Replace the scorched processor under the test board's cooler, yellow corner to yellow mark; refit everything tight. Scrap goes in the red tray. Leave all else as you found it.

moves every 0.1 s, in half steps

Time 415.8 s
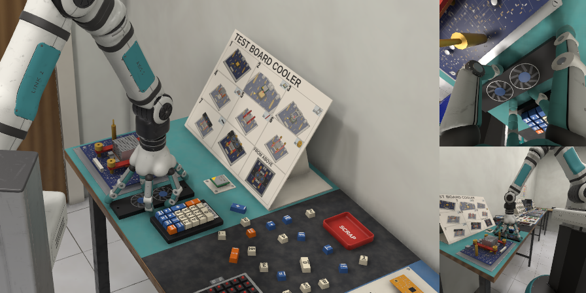C534 R472767593499600500550501413063t500459647i602467638m523532647r478532647l400468640e439619548

R500480498t500495499m504504499l499500499
R500462498t500498500i502499499l498499499
R500444498i506498495m501502500r498502500l494498495
R500432498t500501500i508498494l492497493
R500430498i507498494l492497493
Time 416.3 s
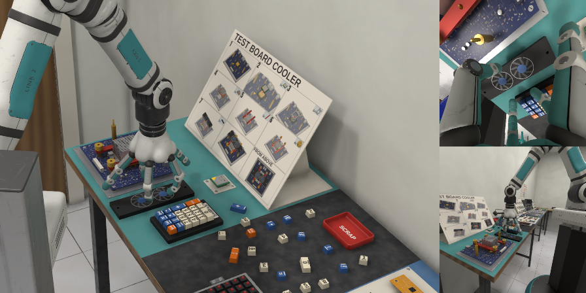C534 R472757593500600501550501413072t500456647i605466636m526536646r475535647l396466637e434613542

R500440498i505498495l493498494
R500456498i503499497
R500474498
Ri502500499
Ri501500499
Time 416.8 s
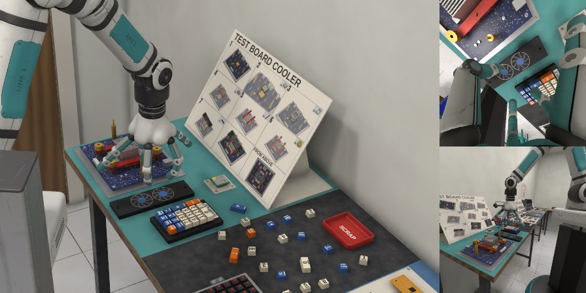C534 R472746593499600501550501413072t500456646i612464630m526536647r474536647l388464630e430610536

Rl499500499
hold
R500498498t500498501i499500501m502502501r499502501l500500501
Rt500487504i493502506m508511503r492511503l507502506
Rt500470504i483505512m517524503r483524503l517505513
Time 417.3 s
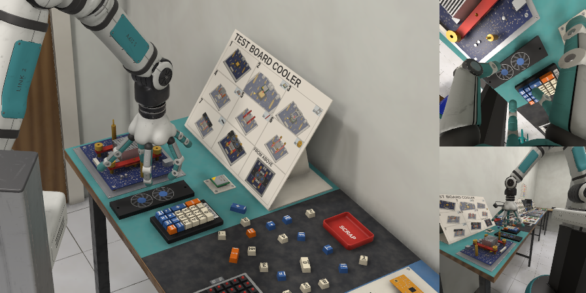C534 R472746593499600500550501413088t500448649i609465633m530542649r470542649l392465633e430610536

Rt500464501i477507515m523531500r477531500l524507516
Rt500470497i480506512m519526497r480526497l518506510
Rt500481496l509503504
Rl502501499
Rt500495498
